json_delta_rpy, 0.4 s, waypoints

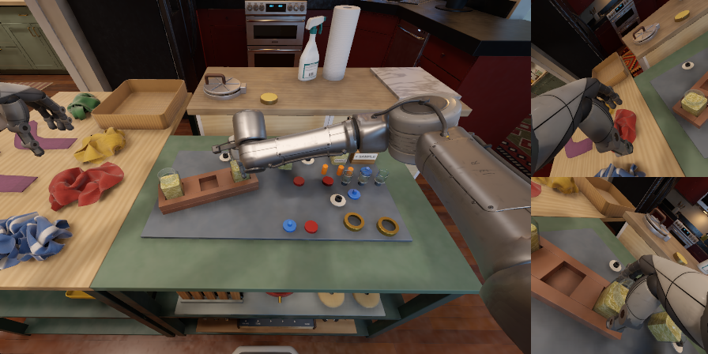R 674 92 98, -2 0 -100, 94 34 -2, 71, tips 11 6 134, 25 94 135, 7 94 136, -11 94 132. L 545 482 306, 0 1 -100, -100 -10 0, 78, tips 11 -4 134, 25 -97 136, 7 -98 135, -11 -98 131. Base. Head 0 46. Camera 136 3 599, 69 0 -72, 0 -100 0

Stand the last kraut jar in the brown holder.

{"right": {"position": {"x": 0.0, "y": 0.1, "z": 7.5}, "grip": 0.75, "thumb": {"thumb_x": -0.5, "thumb_y": -1.8, "thumb_z": 0.0}, "index": {"index_x": -0.1, "index_y": 4.2, "index_z": -0.1}, "middle": {"middle_x": 0.0, "middle_y": 3.9, "middle_z": -0.1}, "ring": {"ring_x": 0.0, "ring_y": 3.6, "ring_z": 0.0}}, "left": {"position": {"x": -0.1, "y": 0.0, "z": 0.1}, "thumb": {"thumb_x": 0.5, "thumb_y": -0.6, "thumb_z": 0.0}, "index": {"index_x": 0.0, "index_y": -0.1, "index_z": 0.0}, "middle": {"middle_x": 0.0, "middle_y": -0.1, "middle_z": 0.0}, "ring": {"ring_x": 0.0, "ring_y": -0.1, "ring_z": 0.0}}, "base": {"forward": 0.0, "left": 0.3, "turn_left": 0.0}}
